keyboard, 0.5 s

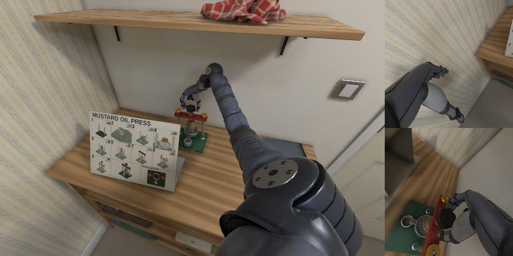R -8 451 678, 1 100 0, -90 1 44, 57, tips 15 10 124, 24 82 125, 6 82 125, -10 40 66, -22 40 59. L -542 241 75, 0 100 0, 73 0 -68, 96, tips 15 12 123, 21 -106 124, 4 -106 125, -13 -107 122, -28 -104 102. Base. Head -47 41. Camera 669, 0 66 75, 100 0 0

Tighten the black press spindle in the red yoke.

R> r1 s1 q17
